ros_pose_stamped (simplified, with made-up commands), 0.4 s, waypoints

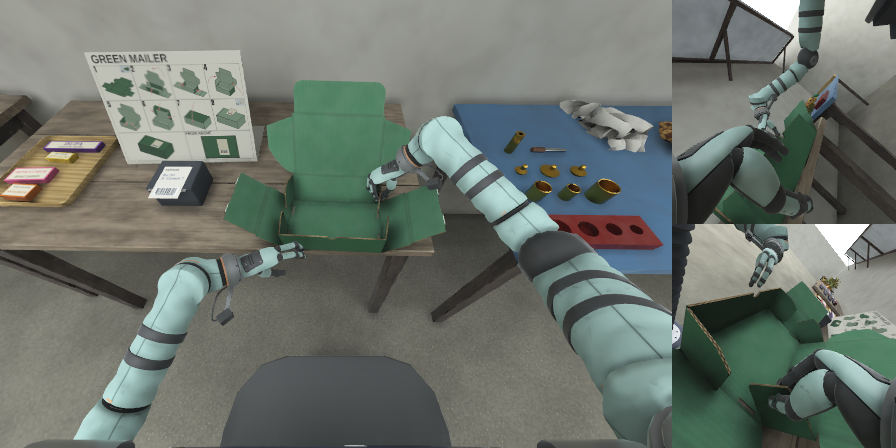R 558 -112 848, 1 -3 -100, 9 100 -3, 0, tips 14 33 104, 18 42 105, 3 42 105. L 379 101 826, 28 -52 -81, -38 71 -59, 55, tips 13 -6 105, 18 -73 105, 3 -73 105. Base. Head 0 48. Camera 144 0 1340, 56 0 -83, 0 -100 0
right_pose: {position: {x: 0.5577, y: -0.1122, z: 0.8482}, orientation: {x: 0.046, y: 0.999, z: -0.017, w: 0.006}}
right_gripper: {position: 0.0000}
right_thumb: {thumb_x: 0.0138, thumb_y: 0.0326, thumb_z: 0.1041}
right_index: {index_x: 0.0178, index_y: 0.0423, index_z: 0.1052}
right_middle: {middle_x: 0.0027, middle_y: 0.0419, middle_z: 0.1052}
left_pose: {position: {x: 0.3789, y: 0.1009, z: 0.8255}, orientation: {x: -0.231, y: 0.922, z: -0.301, w: 0.076}}
left_gripper: {position: 0.0546}
left_thumb: {thumb_x: 0.0129, thumb_y: -0.0056, thumb_z: 0.1046}
left_index: {index_x: 0.0180, index_y: -0.0728, index_z: 0.1052}
left_middle: {middle_x: 0.0031, middle_y: -0.0729, middle_z: 0.1049}
base: {forward: 0.0000, left: 0.0000, turn_left: 0.000}
head: {pan: 0.000, tilt: 0.837}

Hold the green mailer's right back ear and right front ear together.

right_pose: {position: {x: 0.5309, y: -0.1073, z: 0.8199}, orientation: {x: 0.046, y: 0.968, z: -0.012, w: 0.247}}
right_thumb: {thumb_x: 0.0150, thumb_y: 0.0576, thumb_z: 0.0921}
right_index: {index_x: 0.0158, index_y: 0.0258, index_z: 0.0968}
right_middle: {middle_x: 0.0041, middle_y: 0.0329, middle_z: 0.1002}
left_pose: {position: {x: 0.3791, y: 0.1012, z: 0.8254}, orientation: {x: -0.232, y: 0.921, z: -0.302, w: 0.076}}
left_gripper: {position: 0.0547}
left_thumb: {thumb_x: 0.0131, thumb_y: -0.0053, thumb_z: 0.1046}
left_index: {index_x: 0.0179, index_y: -0.0728, index_z: 0.1052}
left_middle: {middle_x: 0.0030, middle_y: -0.0731, middle_z: 0.1050}
base: {forward: 0.0001, left: 0.0001, turn_left: 0.000}
